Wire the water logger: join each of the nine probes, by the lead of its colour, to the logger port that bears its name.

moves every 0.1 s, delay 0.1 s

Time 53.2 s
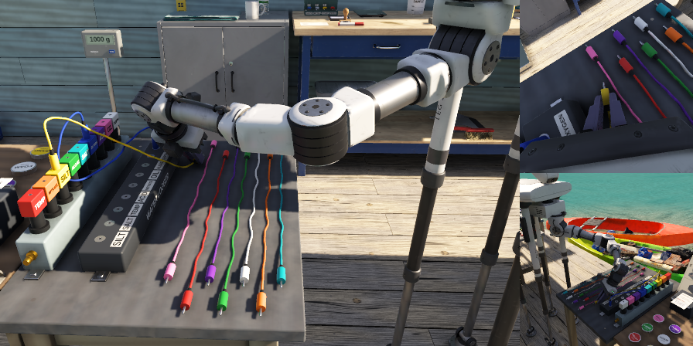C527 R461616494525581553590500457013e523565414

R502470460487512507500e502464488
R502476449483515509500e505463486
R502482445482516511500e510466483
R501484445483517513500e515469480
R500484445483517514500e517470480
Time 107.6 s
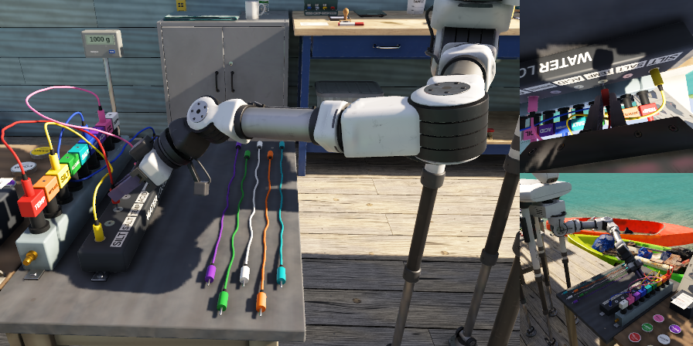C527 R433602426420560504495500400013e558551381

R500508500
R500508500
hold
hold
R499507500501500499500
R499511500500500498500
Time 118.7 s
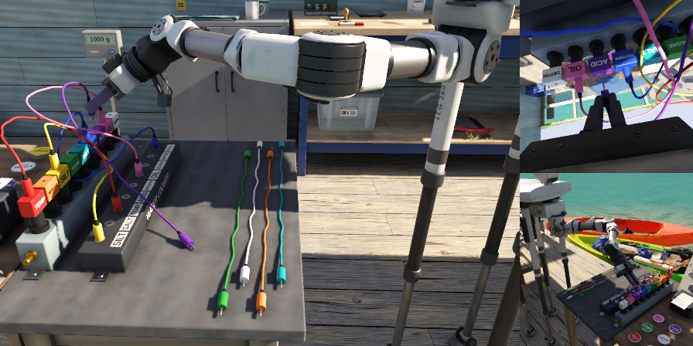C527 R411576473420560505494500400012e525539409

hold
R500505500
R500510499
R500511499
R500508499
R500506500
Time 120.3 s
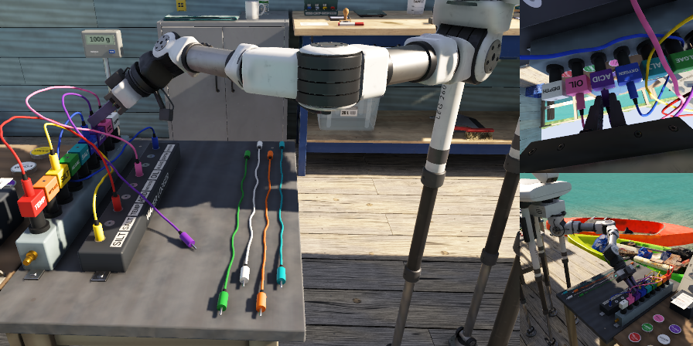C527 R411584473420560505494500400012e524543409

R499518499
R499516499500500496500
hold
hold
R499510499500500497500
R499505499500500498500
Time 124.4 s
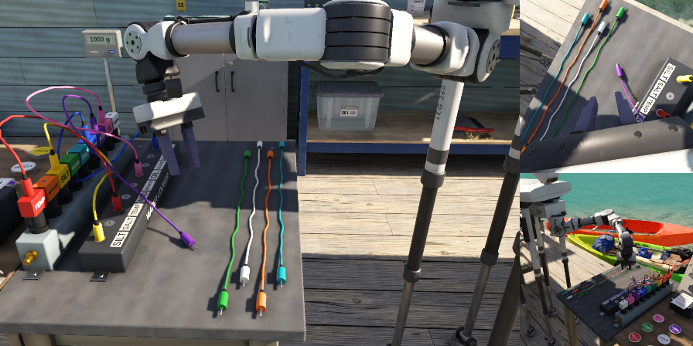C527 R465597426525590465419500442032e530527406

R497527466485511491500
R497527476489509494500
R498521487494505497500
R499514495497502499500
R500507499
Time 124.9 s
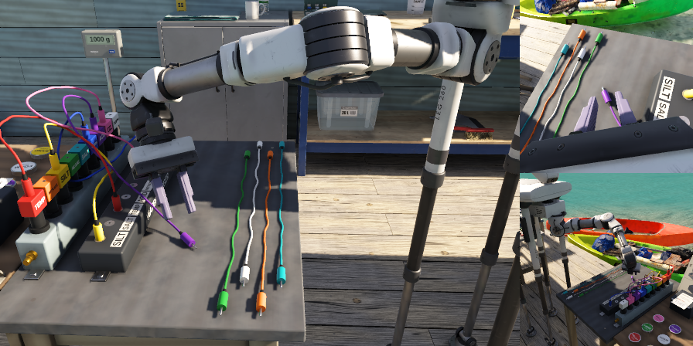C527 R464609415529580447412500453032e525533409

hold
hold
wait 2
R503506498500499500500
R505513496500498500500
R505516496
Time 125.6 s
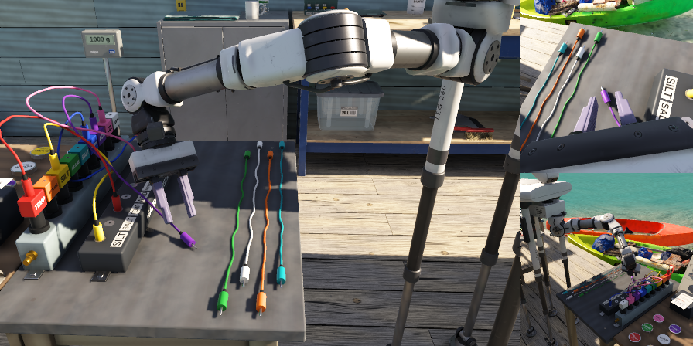C527 R465611414529580447412500453032e526534409

R504515498500499500500e500505499
R503511499
R501507500
hold
hold
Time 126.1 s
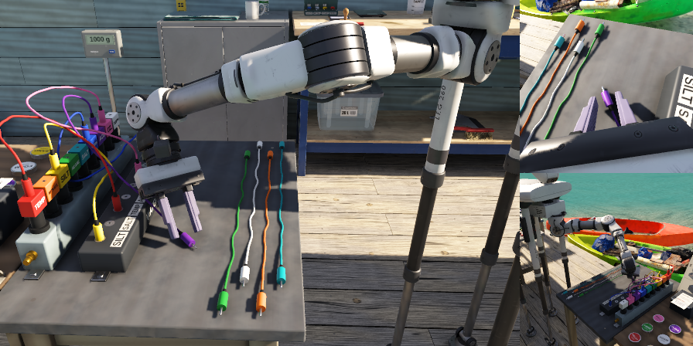C527 R466617413529580447413500451032e526537408

R500500500500500500480
hold
hold
hold
hold
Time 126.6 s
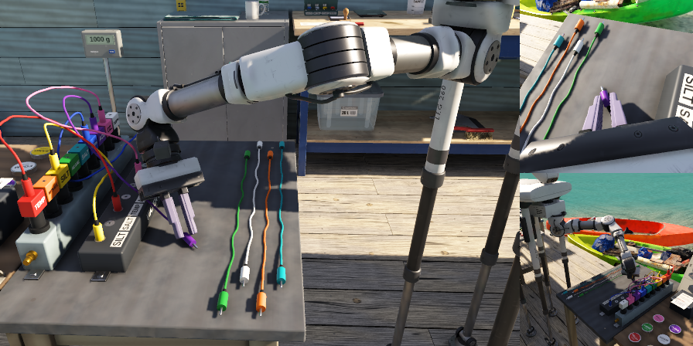C527 R466617413529580447413500451014e526537408

hold
hold
R500504500
R500508500
R500509500
R500512500
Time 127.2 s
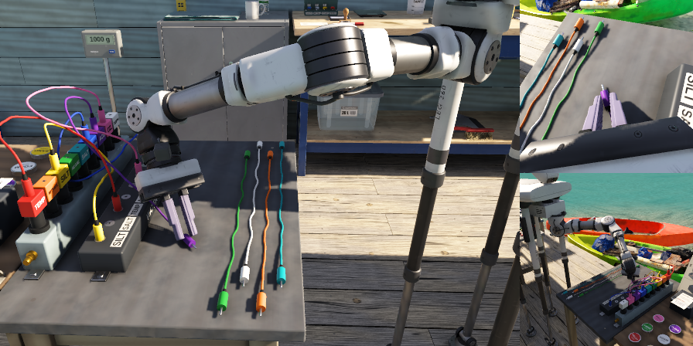C527 R466618413529579447413500451014e525538409

R500510500501500500497
hold
R500507499501500500493
R500507499500500500493
R499507499500500501493
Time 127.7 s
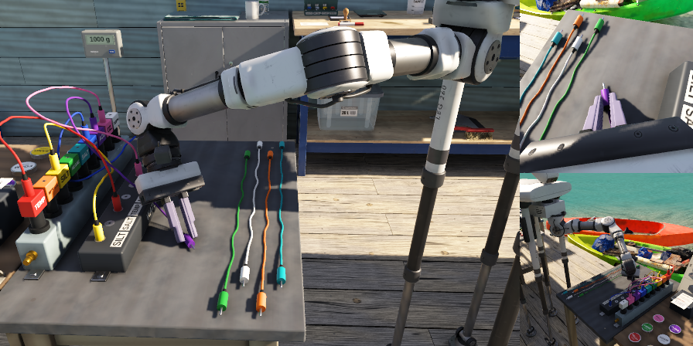C527 R466619413530579447413500451013e525539409

hold
hold
hold
R499495500502500501500
R499483501504498503500
R499471503509494506500e514481487
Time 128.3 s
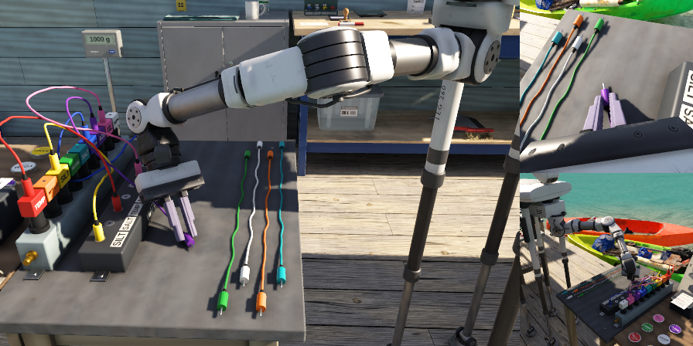C527 R466616414529581450413500450012e527537407

R500468507514490509500e518481483
R499473508517487512500e523487478
R497481508517486513500
R496484508517487514500
R496484509516487515500
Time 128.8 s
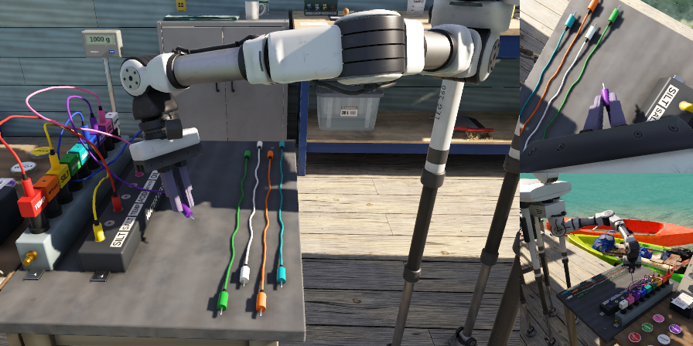C527 R465603418517597482427500432012e538531396

R496484508515487516500
R495484508514487517500e532501478
R494484508513486518500e531502480
R492484508512486518500e529506482
R490485508512487519500e527508484
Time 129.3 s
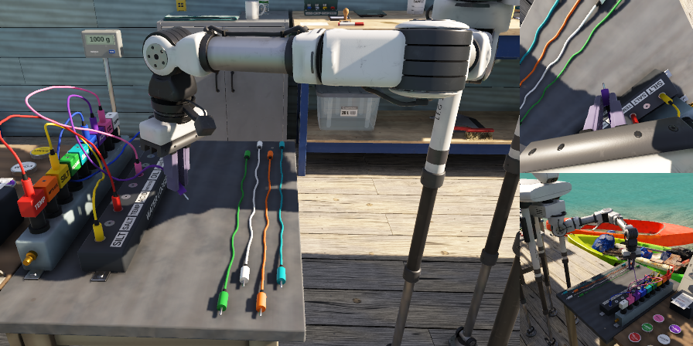C527 R462593422486599508447499415012e554533385

R488486509511487519500
R486487510509487520500
R483487510508486520500
R479489512507486521500
R474492514505486521500
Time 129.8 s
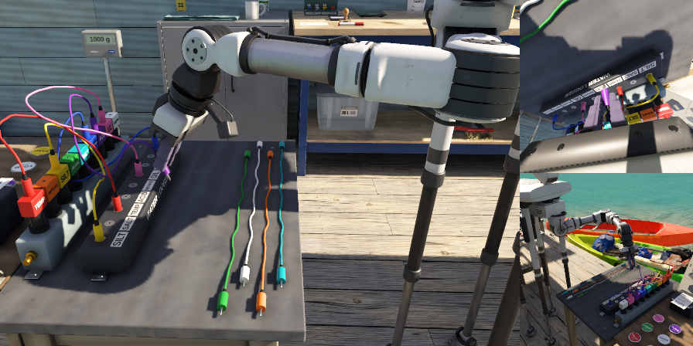C527 R453586428448584516471500404012e565538379

R467498517504486521500
R462503520504486521500
R465513517503488517500
R472521513501491513500
R481522507500495507500e487525507
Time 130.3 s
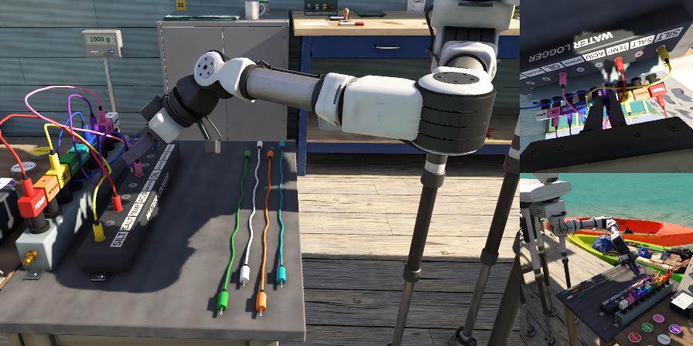C527 R436589437422562506493500400012e557551382

R490519502500498503500e494515504
R496514499
R499509500
R500505500
R500502500
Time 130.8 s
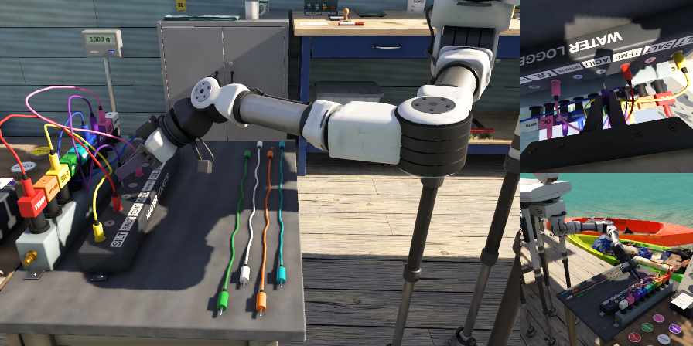C527 R433596438420560505494500400012e555556383

hold
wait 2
R500504500
R500509500
R500510500
R500508500
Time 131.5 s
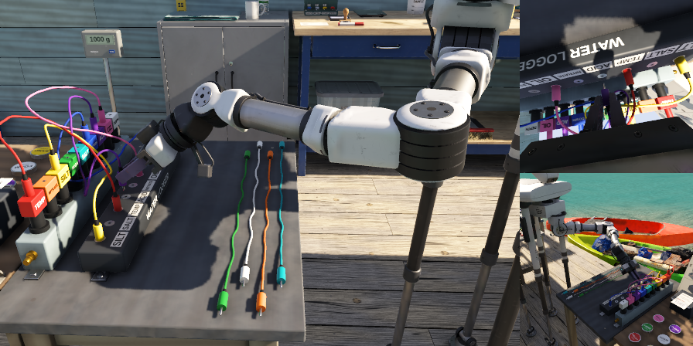C527 R433599438420560505494500400012e555558384

R500507500
R500507500
R500507500
R500507499
R500508499
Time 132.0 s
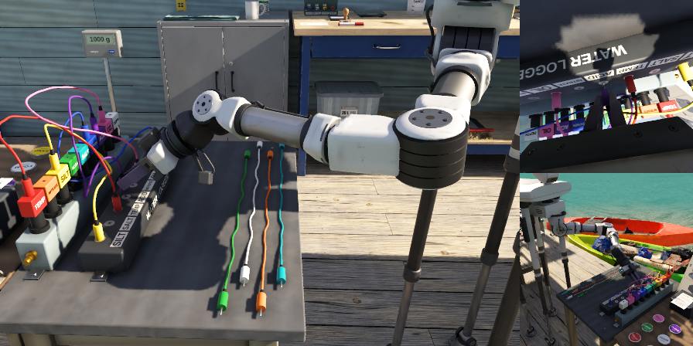C527 R434602438420559505494500400012e555561384

hold
hold
hold
R499507500500500499500
R498511500500500498500e496500502
R498513500e496500502
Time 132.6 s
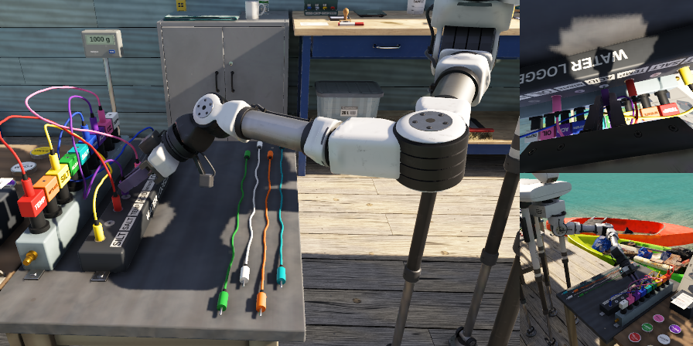C527 R434603438420560505494500400012e555561384

R498516500500499497500
R498517499
R499516499500500497500
hold
hold
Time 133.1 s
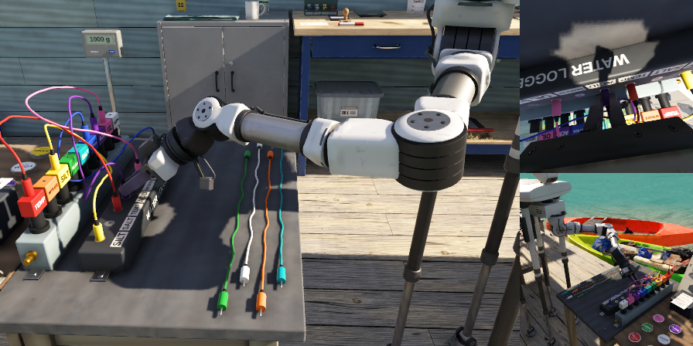C527 R434605438420560505494500400013e555562384

R499508500
R499504500500500498500
R499501500500500499500
R499499500500500500500
R499498500
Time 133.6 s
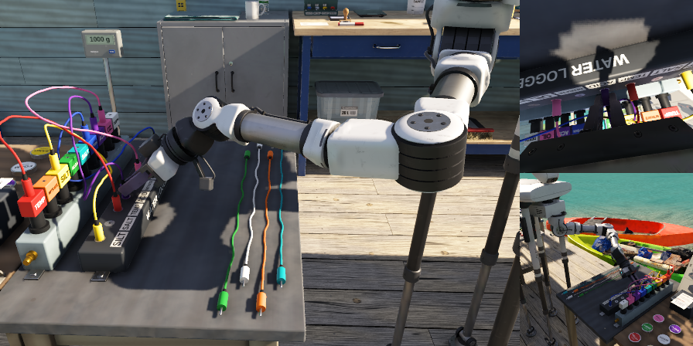C527 R434605438421561505494500400012e555562384

hold
hold
R499498500500500501516
hold
hold
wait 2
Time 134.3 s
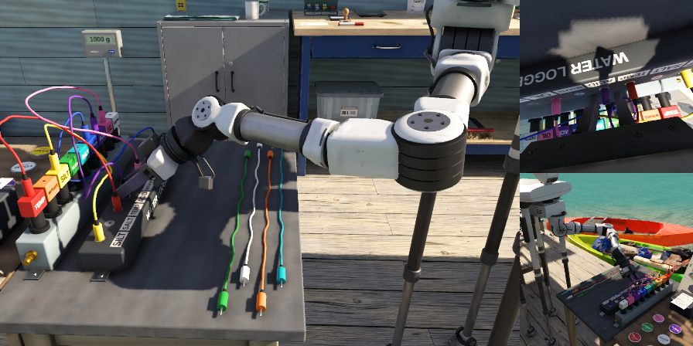C527 R433604438420560505494500400028e555562384

hold
R506496500
R516488499
R529479498e521484488
R540471498499500499500e530478484
R541473498499505494500e529469486
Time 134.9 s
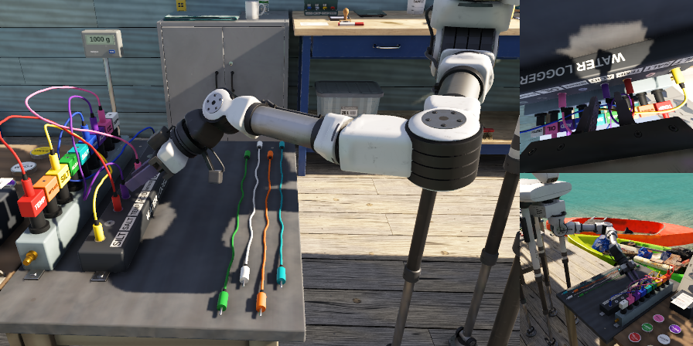C527 R442598437420560505494500400028e564556379

R534481499498512486500
R528489497497518481503
R525492494496520480500
R524495489496520481500e505469502
R522498484494520481500e500478503
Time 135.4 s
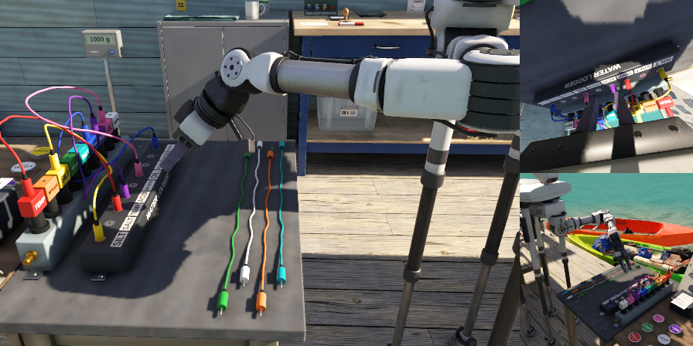C527 R459589434442580518469499405031e571534377

R519501480492520481500
R517504477491520482500
R516506473490519483500
R515507470489519484500
R515507468487519485500e485489508
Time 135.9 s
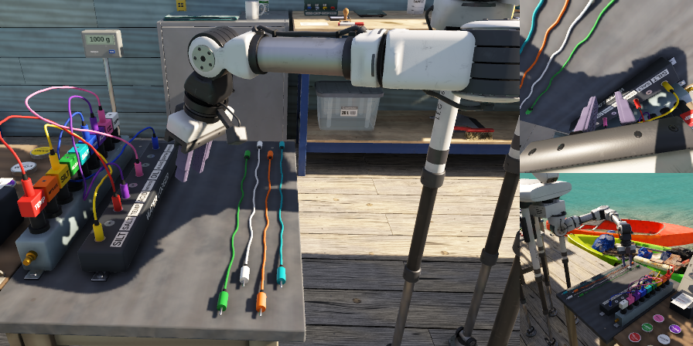C527 R469591422478596517437500423031e566530380

R514507467486519486500e487487508
R513507467485519487500e487489508
R512508467484519488500e489489508
R512508467483519490500e492488507
R512507467483519491500e496489505
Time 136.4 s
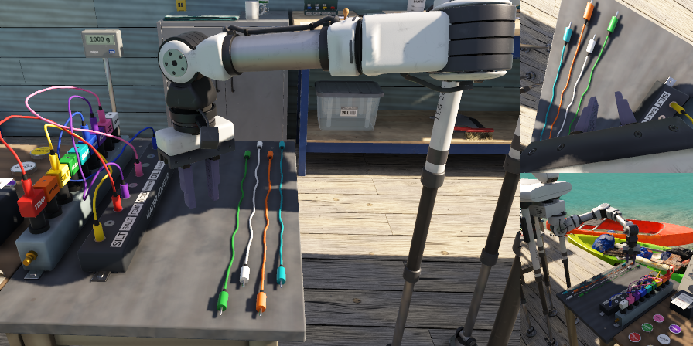C527 R476596404504600493413500450031e560524384

R511507466482519492500e497490504
R509509466481519493500e499490504
R509509468481519495500
R508510469481519496500e506501497
R507511471483517498500e509508493
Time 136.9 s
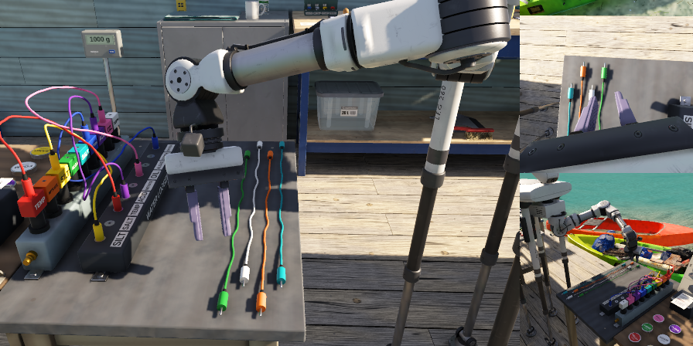C527 R481601386507590457401500484031e560520385

R505515476486514499500
R503516484490510500500
R501514493495505500500
R501510498
hold
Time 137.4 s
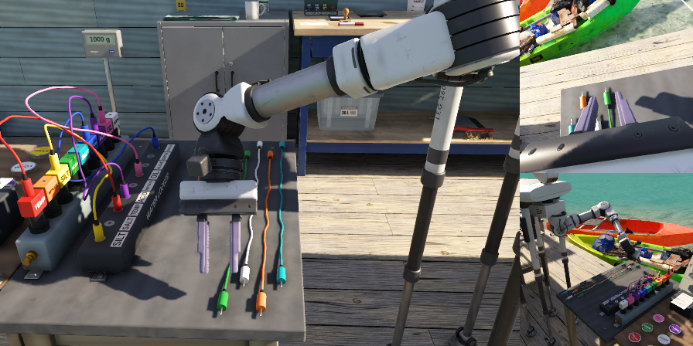C527 R483608377498580440400500504031e562524383

R500501500
hold
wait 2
R501509497499501500497
R503518495499502500500
R502521496500502500500
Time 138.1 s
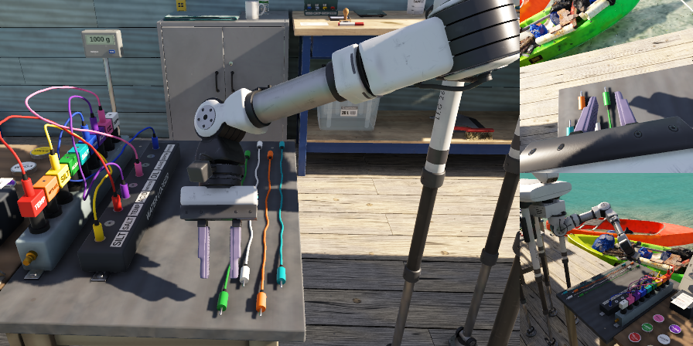C527 R484611376497580439400500504031e562526382

R501518498
R500514499
R500511500
R500506500
hold
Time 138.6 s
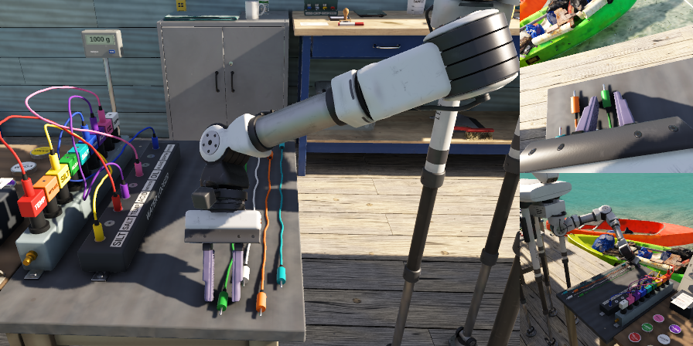C527 R484619375496580440400500506028e561530382

R500503500500501500471
hold
hold
hold
hold
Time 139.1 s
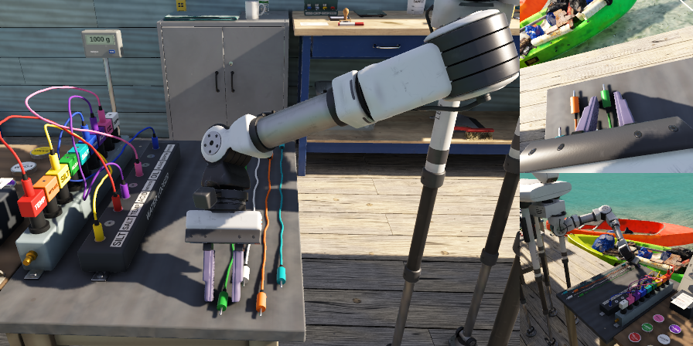C527 R484619375496579439400499506024e562530381

hold
hold
hold
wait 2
R501491499501499499500
R502478500502498499500e505483502
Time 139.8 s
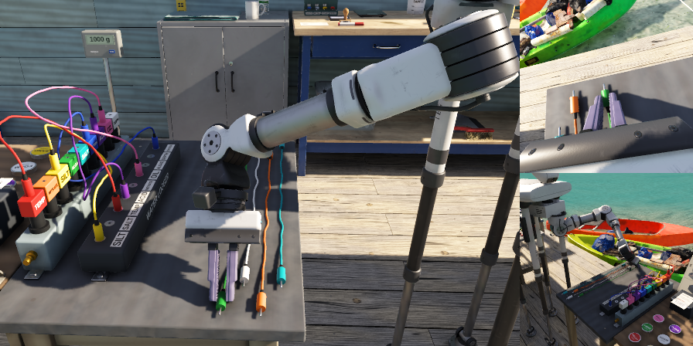C527 R484619375496579439400500506013e562530381

R502468505508492500500
R503466512514485501500
R501466515517481502500
R499467516517480502500
R496469518517481503500e503496500
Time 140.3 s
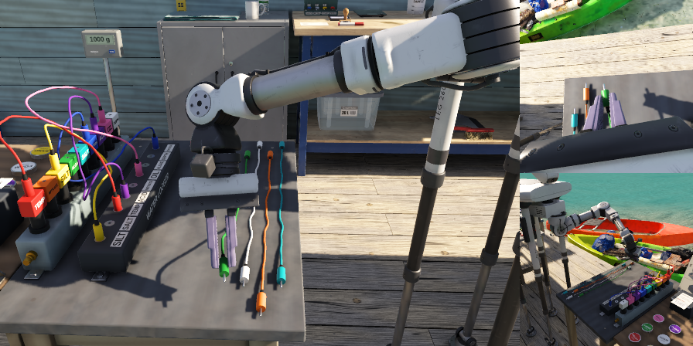C527 R485602380506590458401499483012e565523382

R493471521517481505500e502497500
R490473524516481507500e500499500
R486476526516480508500e499501500
R483478528515481509500
R480480530514481510500
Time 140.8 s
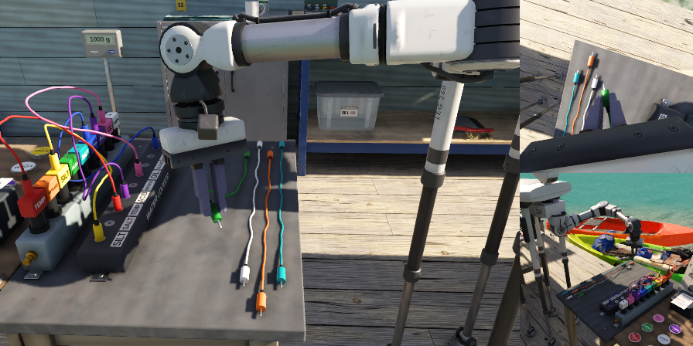C527 R479586392505599490414499449012e566523382

R479481531514481511500
R478480530513481512500e502502499
R477480529512481513500e503500499
R475480529511481514500e503500499
R472481529510481515500e502501499
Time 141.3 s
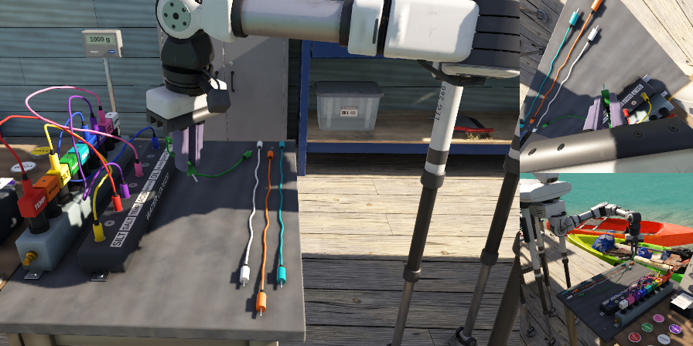C527 R468575408483598513438499421012e566524381

R468481529509481516500e499500500
R462481529508482517500e495499502
R457482529507482518500e488498505
R451485527506483518500e481498509
R446487525505486518500e473498513
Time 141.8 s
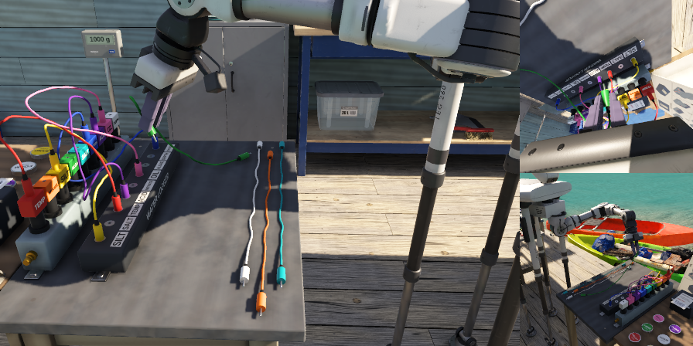C527 R448565424449585516469500405012e561523384

R443489522504488517500e469499516
R442490520502488517500e466500519
R444498518501489516500e465504521
R448508516501490514500e466510521
R462522510500493510500e474517515
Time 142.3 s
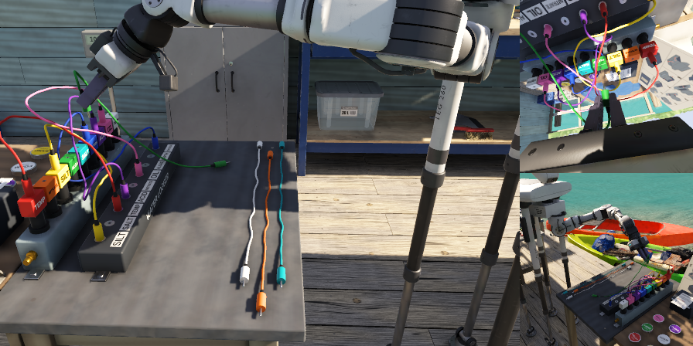C527 R418561436425565508490500401012e543525394

R477532504500497505500e483520508
R489531500
R495523499
R498516499
R499509500
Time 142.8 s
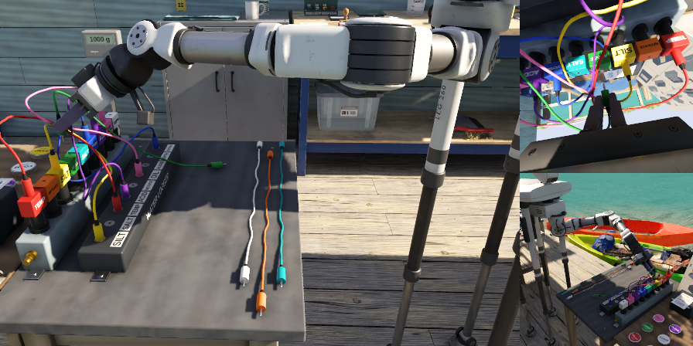C527 R409575439420560505494500400012e537534396

R500504500
hold
hold
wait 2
R500505499
R500509499
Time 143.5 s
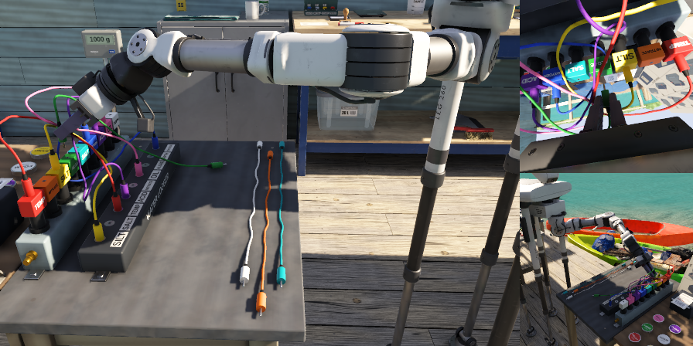C527 R409577439420560505494500400012e537535396

R500510499
R500508500
R500507500
R500507500e500501500
R500508500e500501500
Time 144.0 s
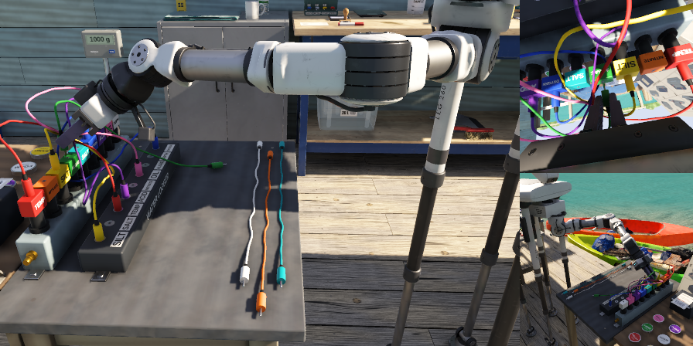C527 R409581438420560505494500400012e537537396

R500509500e500502500
R500509500500499500500
hold
hold
R499507499499500499500
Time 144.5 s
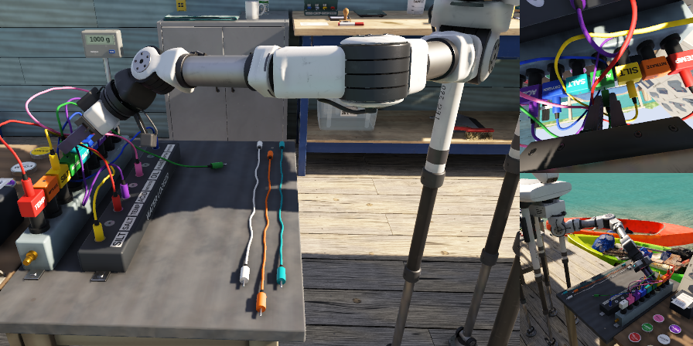C527 R409583439420560504495500400012e537538396

R499511499499500498500
R499514499500500497500
R498517499
R499514499500500497500
R499515499
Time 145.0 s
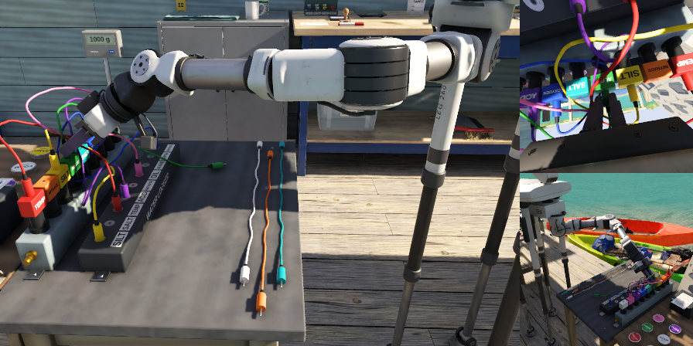C527 R409585439420560505494500400012e537539396

hold
hold
R499510499499499497500
R499505499499499498500
R499502499500500499500
R499499499500500500500
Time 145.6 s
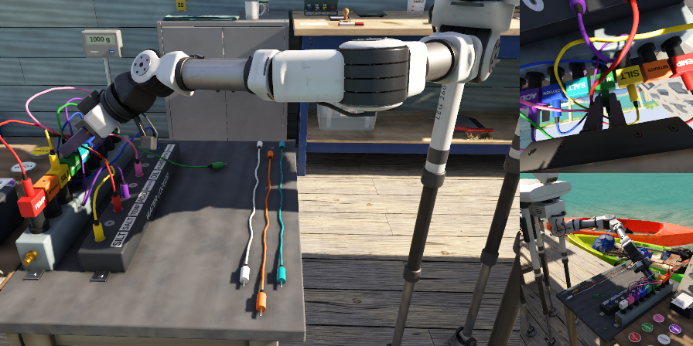C527 R409585439420560504495500400012e537539396

hold
hold
R499499499499500500516
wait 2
R499499499500500501500
hold
